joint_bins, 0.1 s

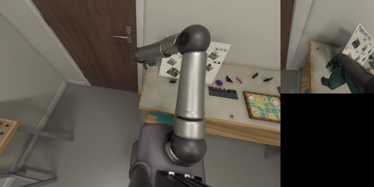R joints -8 56 32 86 98 -59 -61, 610 186 96, 1 -2 -100, 79 -61 2, 19, tips 15 23 124, 15 70 125, 7 43 74, -10 40 66, -22 39 59. Torso joints 774. Base. Camera 7 164 790, 46 6 -88, 14 -99 0

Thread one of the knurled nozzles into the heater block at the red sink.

128 138 128 109 129 128 117 45 128 129 128 128 125 128 128 128 128 128 128 128 128 128 128 128 128 128 128
